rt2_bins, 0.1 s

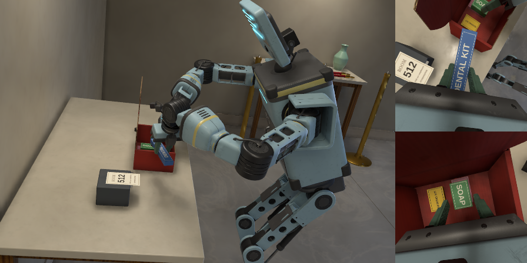R 583 -28 864, 43 2 -90, 6 -100 1, 57. L 545 231 960, 14 -37 -92, -93 -36 0, 33. Base. Camera 558 1504 1627, -9 -91 -41, -99 3 15

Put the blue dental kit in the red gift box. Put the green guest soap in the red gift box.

0 121 126 144 129 129 132 122 130 115 126 129 130 126 187 128 128 128
